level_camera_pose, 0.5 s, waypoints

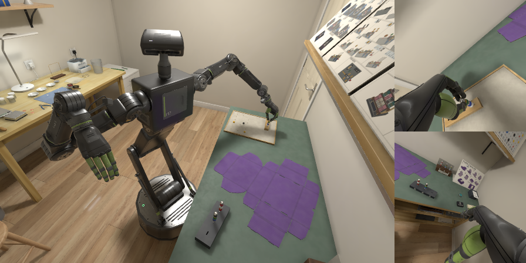R -275 493 449, 0 100 0, 72 0 -69, 96, tips 15 -12 123, 21 106 124, 4 106 125, -13 107 122, -28 104 102. L 575 737 1176, 0 100 1, -94 0 34, 6, tips 15 -37 124, 24 -58 125, 6 -59 124, -10 -43 56, -22 -41 51. Base. Camera 835, 4 60 80, 100 -6 0
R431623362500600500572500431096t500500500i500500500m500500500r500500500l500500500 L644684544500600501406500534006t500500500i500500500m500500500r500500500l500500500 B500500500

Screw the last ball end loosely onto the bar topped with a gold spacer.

L643684544500600501436500577000t500491497i499505498m500504498l500499499
